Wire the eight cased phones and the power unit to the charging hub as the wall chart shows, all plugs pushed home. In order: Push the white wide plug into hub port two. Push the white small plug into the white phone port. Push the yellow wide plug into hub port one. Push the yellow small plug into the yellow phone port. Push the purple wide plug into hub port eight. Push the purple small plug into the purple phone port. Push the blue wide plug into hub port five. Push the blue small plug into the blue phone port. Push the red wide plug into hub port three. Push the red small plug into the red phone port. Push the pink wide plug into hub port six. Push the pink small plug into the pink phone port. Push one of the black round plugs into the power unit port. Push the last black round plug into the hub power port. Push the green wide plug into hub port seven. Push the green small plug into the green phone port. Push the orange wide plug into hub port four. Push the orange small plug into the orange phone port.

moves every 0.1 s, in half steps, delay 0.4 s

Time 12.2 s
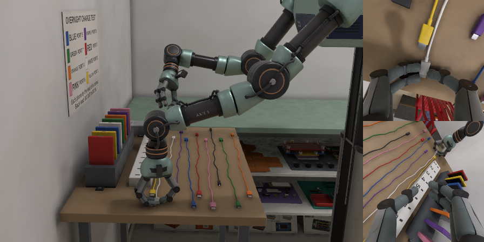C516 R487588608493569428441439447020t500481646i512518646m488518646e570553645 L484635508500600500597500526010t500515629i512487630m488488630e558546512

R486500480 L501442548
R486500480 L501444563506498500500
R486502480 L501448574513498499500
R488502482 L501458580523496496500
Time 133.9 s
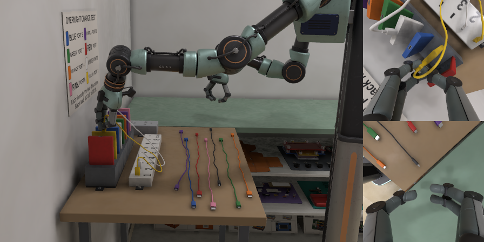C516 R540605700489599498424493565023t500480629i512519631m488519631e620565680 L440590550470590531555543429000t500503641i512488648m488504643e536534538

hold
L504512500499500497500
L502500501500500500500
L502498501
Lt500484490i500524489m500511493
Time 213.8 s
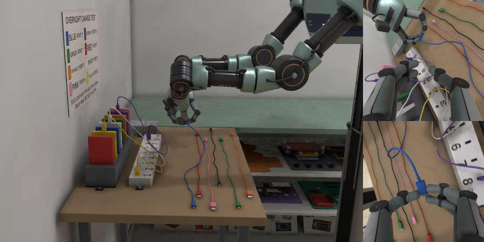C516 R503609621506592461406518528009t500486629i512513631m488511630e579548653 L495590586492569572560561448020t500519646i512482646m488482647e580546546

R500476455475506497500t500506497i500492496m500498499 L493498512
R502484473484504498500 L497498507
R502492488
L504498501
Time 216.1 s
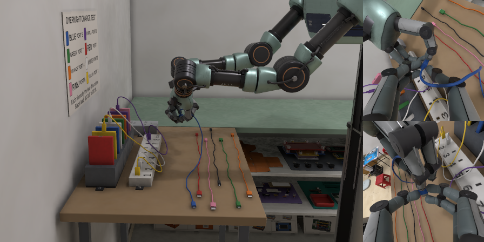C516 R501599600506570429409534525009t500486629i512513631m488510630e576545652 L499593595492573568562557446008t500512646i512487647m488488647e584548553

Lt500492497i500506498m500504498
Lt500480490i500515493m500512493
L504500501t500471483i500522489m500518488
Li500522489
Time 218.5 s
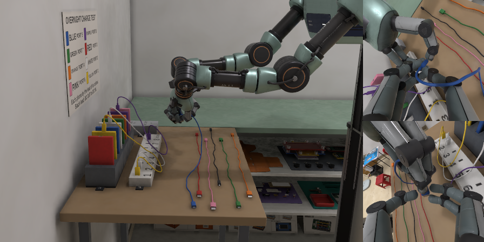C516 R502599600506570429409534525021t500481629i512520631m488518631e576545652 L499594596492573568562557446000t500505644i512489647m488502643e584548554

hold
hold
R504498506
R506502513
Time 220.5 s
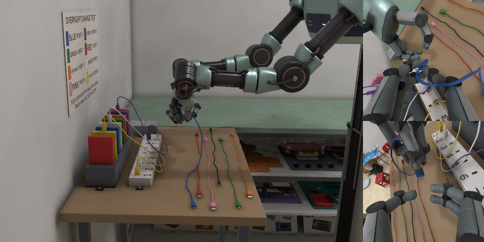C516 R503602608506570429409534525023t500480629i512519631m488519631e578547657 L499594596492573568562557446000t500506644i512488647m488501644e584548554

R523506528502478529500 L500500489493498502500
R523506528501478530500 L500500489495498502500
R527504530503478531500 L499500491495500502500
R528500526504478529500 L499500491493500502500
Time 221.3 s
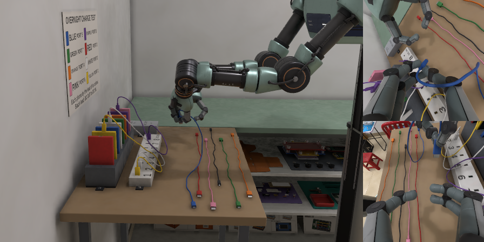C516 R510605617500572431400503503023t500480629i512519631m488519631e590556662 L498595593490577563561555443000t500506644i512488647m488501644e584549554

R536496523504476527500 L499500491
R537494521505474526500 L499500491495500502500
R535492520507474526500 L500500489493500502500
R536492518507476526500 L500500489493498502500
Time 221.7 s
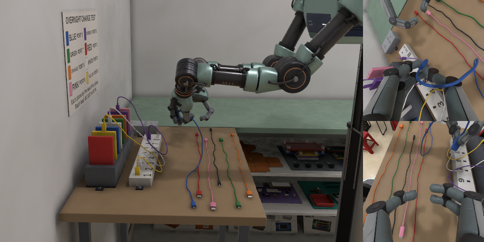C516 R516605623496574433403482486022t500480629i512519631m488519631e598560665 L498596590488580559561553441000t500506644i512488647m488501644e585549554

R538492517505476526500 L497500490495498502500
R539488515506474524500 L499500491495498502500
R539486515506474524500 L500500489492498503500
R539486515506474524500 L500502489
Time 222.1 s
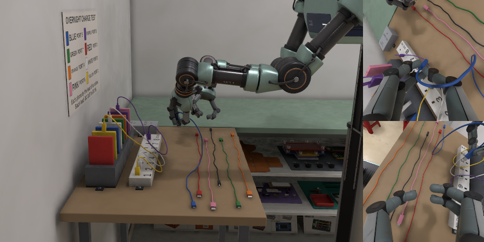C516 R523604627493576436413464467022t500480629i512519631m488519631e607563668 L497597588487582556561551439000t500506644i512488647m488501644e585549554

R531490510505480519500 L500500494495500502500
R523492507503484514500 L500498494
R512494502502492507500 L501498496
hold
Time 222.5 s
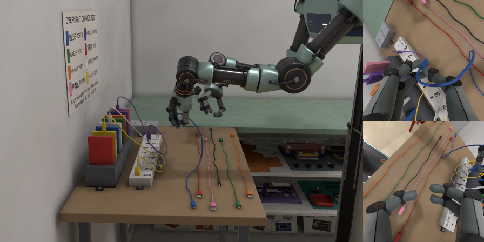C516 R531602631490578438429451450022t500480629i512519631m488519631e616565671 L496597586484584551561549438000t500506644i512488647m488501644e585549554

hold
hold
B501500499
B509500492
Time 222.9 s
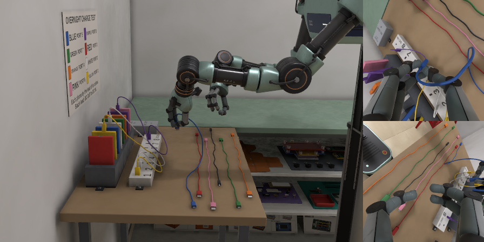C516 R536600633489578439441445440022t500480629i512519631m488519631e621565673 L496597585484585549560548437000t500506644i512488647m488501644e585549554

B522500481
R497502501 B533499471
B537499468
B533500472
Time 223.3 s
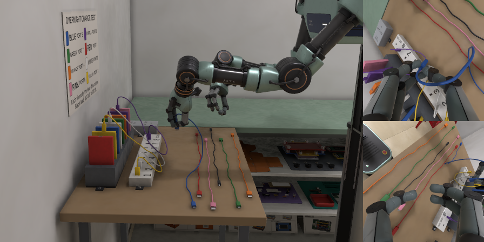C516 R536600633489578439441445441022t500480629i512519631m488519631e621565673 L496597585484585549560548436000t500506644i512488647m488501644e585549554

B520500483
hold
hold
hold
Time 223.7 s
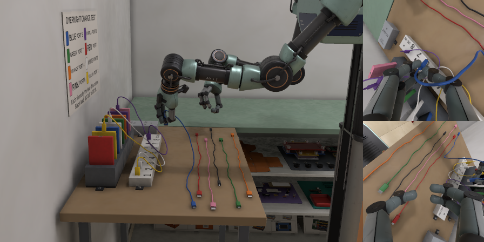C516 R526600641484578440437445445022t500480629i512519631m488519631e614565675 L482597596487585551555548432000t500506644i512488647m488501644e569549559

hold
hold
hold
hold
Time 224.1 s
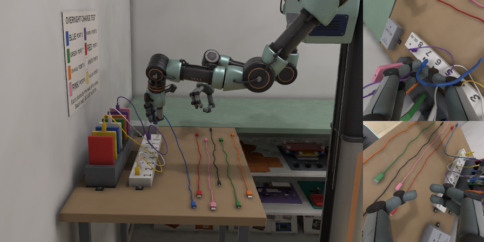C516 R522600645483578440435445447022t500480629i512519631m488519631e612565676 L476598601489586551553548430000t500506644i512488647m488501644e563550562

hold
hold
hold
L498502489492498503500
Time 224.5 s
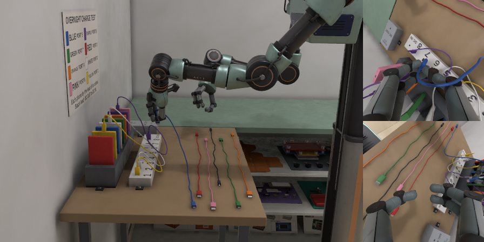C516 R522601645483578440435446447022t500480629i512519631m488519631e611565676 L477598601489585551553548430000t500505644i512488647m488501644e562549561

L490506477485496505500
L485508462479494509500
L484512453473494513500
L486516454472494513500
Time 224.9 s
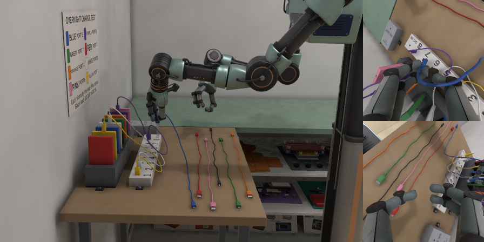C516 R523600645483578440435445447022t500480629i512519631m488519631e611565676 L477597601489585551553548430000t500505644i512488647m488501644e563550561

L482522463477494510500t500486493i500515494m500507496
L475540475484496507500t500487494i500514495m500506497
L470552488i500514494
L480546496497500501500t500486492i500515493m500507496
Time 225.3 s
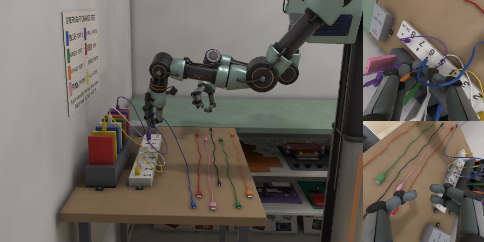C516 R522600645483578440435445447022t500480629i512519631m488519631e611565676 L474600593481591537553541426000t500505644i512488647m488501644e564550562

L492526499t500487493i500515494m500506497
L500510500i500514494
Lt500488494
hold
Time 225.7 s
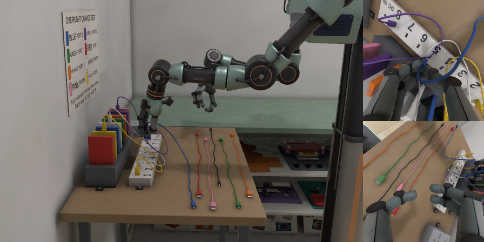C516 R522600645483578440435445447022t500480629i512519631m488519631e611565676 L468608588476594525553535423000t500505644i512488647m488501644e561548562

hold
hold
hold
L503498499
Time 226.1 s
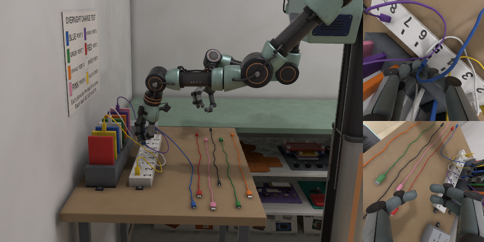C516 R522600645483578440435445447022t500480629i512519631m488519631e611565676 L467612588476594525553535422000t500505644i512488647m488500644e559547561

hold
hold
hold
hold
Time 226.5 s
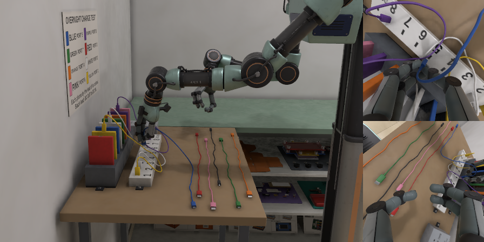C516 R522600645483578440435445447022t500480629i512519631m488519631e611565676 L467612588475594525553535423000t500505644i512488647m488500644e559547561

L501498498
hold
hold
hold
L504502500497500501500
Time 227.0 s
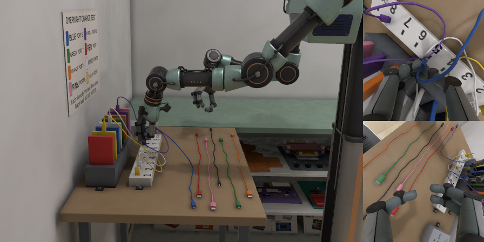C516 R522600645483578440435445447022t500480629i512519631m488519631e611565676 L467612588475594525553535423000t500505644i512488647m488500644e560547561

L504508500496500500500
L506510500496500500500
L504506500496502500500
L504504500
hold
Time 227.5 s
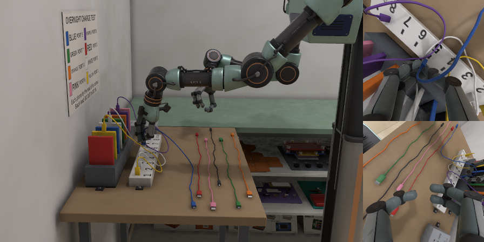C516 R522600645483578440435445447022t500480629i512519631m488519631e611565676 L467613587475594524553534422000t500505644i512488647m488500644e560547562

hold
hold
hold
L503502499
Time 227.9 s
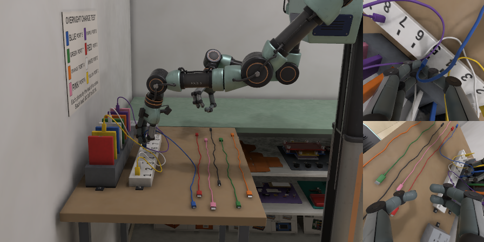C516 R522600645483578440435445447022t500480629i512519631m488519631e611565676 L467615588475594522552532421000t500505644i512488647m488500644e560547562

L503504499
L503504499
L503504499
L503506499
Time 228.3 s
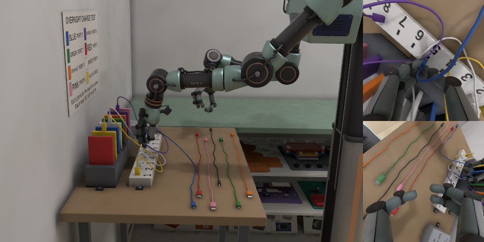C516 R522600645483578440435445447022t500480629i512519631m488519631e611565676 L467615588475594522552532421000t500505644i512488647m488500644e560547562

L503504499
L503504499
L503504499
L502504501
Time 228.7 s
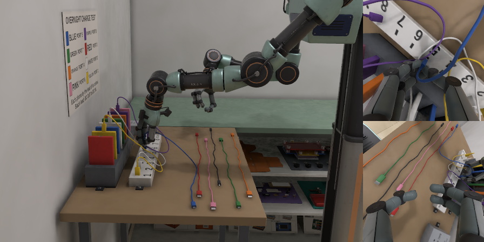C516 R522600645483578440435445447022t500480629i512519631m488519631e611565676 L467617587475594522552532421000t500505644i512488647m488500644e559547562

L502504501
L503498499t500487493i500515494
Lt500484492i500517493m500508496
hold
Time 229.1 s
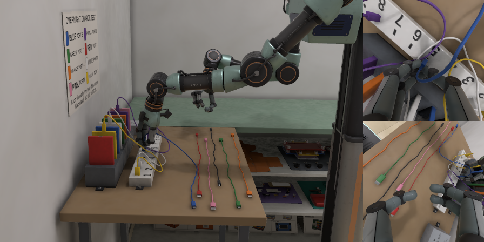C516 R522600645483578440435445447022t500480629i512519631m488519631e611565676 L467618587475594522552532421000t500505644i512488647m488500644e559546562

hold
hold
hold
Lt500486492i500516493
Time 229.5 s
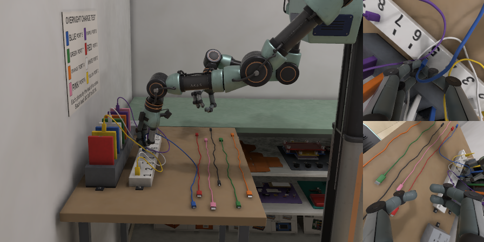C516 R522600645483578440435445447022t500480629i512519631m488519631e611565676 L467618587475594522552532421000t500505644i512488647m488500644e559546562

L504500501t500488494i500515494m500506497
L506502502
L506506500497500501500t500487493m500507497
L504508500t500484491i500518492m500510495
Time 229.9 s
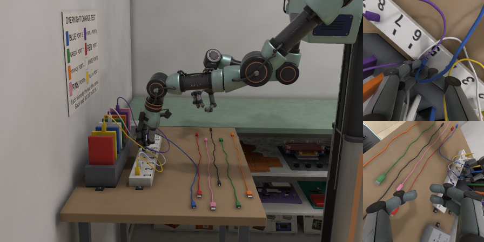C516 R522600645483578440435445447022t500480629i512519631m488519631e611565676 L467618587475594522552532421000t500505644i512488648m488500644e559546562

L504508500t500481489i500520491m500512494
L505508498t500478487i500523489m500514492
L503508497t500476484i500525487m500516490
L503508497t500474482i500528486m500518489
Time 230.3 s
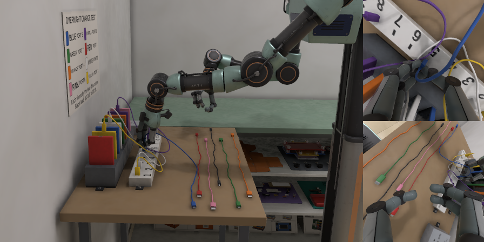C516 R522600645483578440435445447022t500480629i512519631m488519631e611565676 L467618588475594521552532421000t500504644i512488648m488500645e559546562

L505510498t500474482i500528485
L506514496
L506516496
L505518493
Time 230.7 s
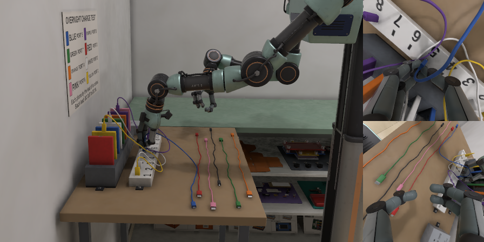C516 R522600645483578440435445447022t500480629i512519631m488519631e611565676 L467619588475594521552532421000t500503643i512488647m488501644e559546562

L507520494
L507522494
L508524495
L507524494
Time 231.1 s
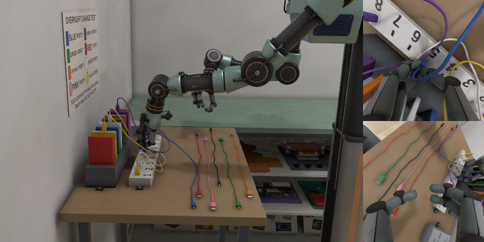C516 R522600645483578440435445447022t500480629i512519631m488519631e611565676 L468620588474594521552532421000t500502643i512487647m488502644e559546562

L508522495
L508520495499500497500
hold
hold
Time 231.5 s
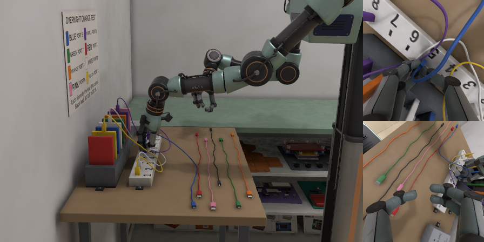C516 R522600645483578440435445447022t500480629i512519631m488519631e611565676 L468621588474594522552532421000t500501642i512486647m488502644e559546562

L505508498498500499500
L504500500
L504498500
Lt500477485i500529486m500516490
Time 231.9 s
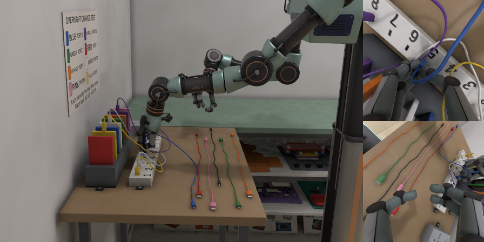C516 R522600645483578440435445447022t500480629i512519631m488519631e611565676 L468621587474594522552533421000t500501642i512486647m488502643e558546562

L504500500499500502500t500486491i500522490m500508495
Lt500503499i500507496m500492500
Lt500516503i500497499m500481503
Lt500518503i500495499m500481503
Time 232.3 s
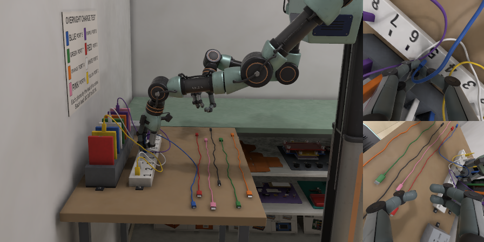C516 R522600645483578440435445447022t500480629i512519631m488519631e611565676 L468621587474594522552532421000t500501642i512486647m488503643e559547562

Lt500514503i500495500
Li500496500
Li500499500
hold
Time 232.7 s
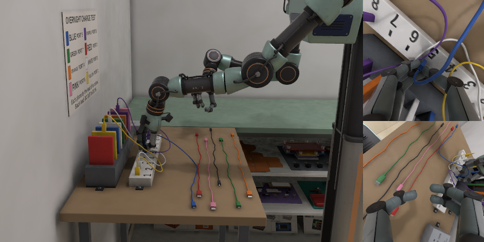C516 R522600645483578440435445447022t500480629i512519631m488519631e611565676 L468621588474594521551532421004t500510644i512485646m488492644e560547562

Li500501500
L500498500
hold
hold
L503496499
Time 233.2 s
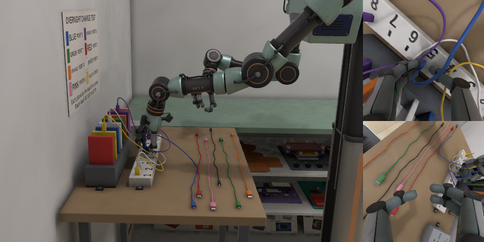C516 R522600645483578440435445447022t500480629i512519631m488519631e611565676 L468621587474594521552532421021t500519645i512481646m488482646e560547562

L504496500
L508500497501500498500
L512498492
L513476490
